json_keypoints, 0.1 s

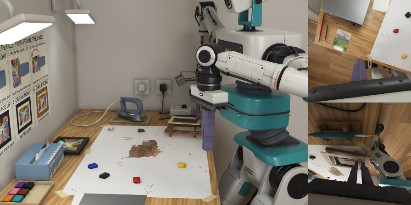R 81 -425 61, 31 56 -77, -88 48 0, 13. L 360 330 208, 0 0 -100, 12 -99 0, 0. Base. Camera 803 1374 617, -26 -94 -24, -96 27 -1
{"right": {"points": [43.9, -492.3, 153.2, 95.1, -432.8, 61.1, 66.2, -417.0, 61.0]}, "left": {"points": [359.7, 330.2, 327.9, 360.9, 320.3, 207.9, 358.4, 340.1, 207.9]}, "base": [0.0, 0.0, 0.000]}

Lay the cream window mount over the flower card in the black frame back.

{"right": {"points": [71.9, -484.2, 176.7, 124.8, -425.8, 84.9, 99.0, -410.3, 84.8]}, "left": {"points": [359.6, 330.8, 327.8, 360.8, 320.7, 207.8, 358.3, 340.6, 207.8]}}
